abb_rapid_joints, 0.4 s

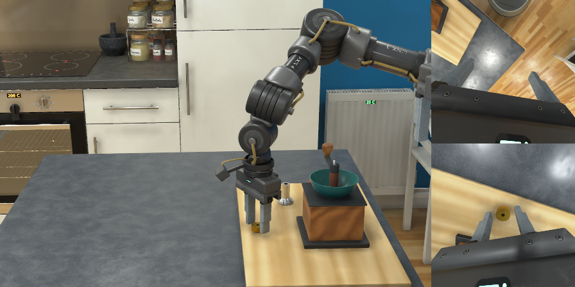R joints -63 137 40 92 -59 18 -51, 547 -427 943, 1 0 -100, 11 -99 0, 45. L joints 159 -5 -138 94 -26 65 -162, 457 26 1259, 0 0 -100, 0 100 0, 110. Torso joints 736. Camera 1205 770 1623, -40 -85 -34, -90 43 -2
T_ROB_R: MoveAbsJ [-63.4,136.9,40.5,91.8,-58.5,17.9,-50.8], vmax, fine, tool0;
T_ROB_R: g_MoveTo 44.9;
T_ROB_L: MoveAbsJ [158.6,-5.1,-137.7,93.8,-25.6,64.6,-161.9], vmax, fine, tool0;
T_ROB_L: g_MoveTo 110.0;
Set_torso [736.0];

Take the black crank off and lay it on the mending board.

T_ROB_R: MoveAbsJ [-49.5,137.1,39.2,97.9,-65.1,25.2,-63.8], vmax, fine, tool0;
